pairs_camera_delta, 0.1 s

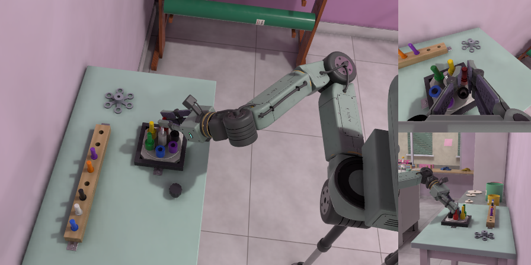R -86 -32 1195, -74 -8 67, 54 -67 51, 11. Base. Camera 1054, 7 -57 -82

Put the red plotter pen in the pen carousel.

position x=+0 y=+0 z=+0 grip=+15 | base forward=+0 left=+0 turn_left=+0.0
